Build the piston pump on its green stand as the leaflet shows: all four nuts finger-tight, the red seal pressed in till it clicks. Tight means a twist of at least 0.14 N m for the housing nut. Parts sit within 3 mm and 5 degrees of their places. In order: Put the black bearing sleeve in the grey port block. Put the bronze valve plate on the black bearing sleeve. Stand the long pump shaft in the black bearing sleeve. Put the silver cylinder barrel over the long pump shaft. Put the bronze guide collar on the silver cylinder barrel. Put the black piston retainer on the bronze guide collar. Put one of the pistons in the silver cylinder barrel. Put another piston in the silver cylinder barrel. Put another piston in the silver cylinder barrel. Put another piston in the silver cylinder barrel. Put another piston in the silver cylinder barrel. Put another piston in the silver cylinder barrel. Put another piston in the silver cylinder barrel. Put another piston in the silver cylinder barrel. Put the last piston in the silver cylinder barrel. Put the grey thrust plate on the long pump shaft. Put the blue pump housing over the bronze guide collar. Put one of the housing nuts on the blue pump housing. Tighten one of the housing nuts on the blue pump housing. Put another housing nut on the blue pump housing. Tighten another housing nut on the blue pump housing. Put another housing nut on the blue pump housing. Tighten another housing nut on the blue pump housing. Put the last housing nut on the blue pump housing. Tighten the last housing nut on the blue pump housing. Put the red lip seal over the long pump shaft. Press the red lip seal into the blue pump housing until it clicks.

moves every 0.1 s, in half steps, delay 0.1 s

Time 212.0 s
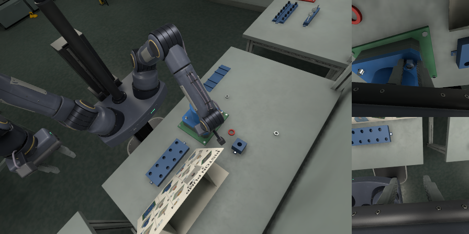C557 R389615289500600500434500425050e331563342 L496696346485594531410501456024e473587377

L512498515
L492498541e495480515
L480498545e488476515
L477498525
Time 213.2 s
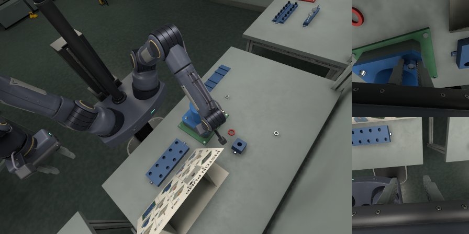C557 R388615289500600500434500425050e331563342 L496696349485594530410500456025e473587377

L487500494
L508498463
L518498457
L521498482
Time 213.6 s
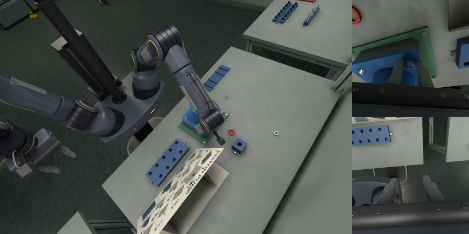C557 R389615289500600500434500425050e331563342 L497696347485594531410501456024e472587377

L511498513
L493498541
L486498543
L495498532
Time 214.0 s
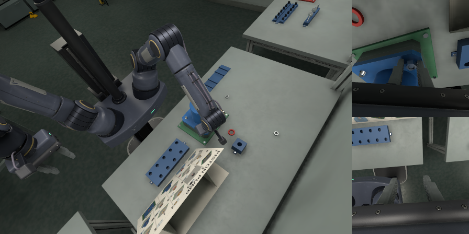C557 R388615289500600500434500425050e331563342 L496696349485594530410500456025e473587377

hold
hold
hold
L492500503
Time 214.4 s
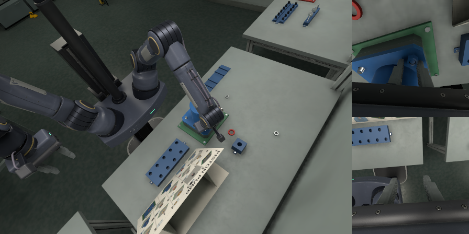C557 R389615289500600500434500425050e331563342 L496696351485594530410500456025e473586379

L484500497
L495500474
L515498458
L522498467
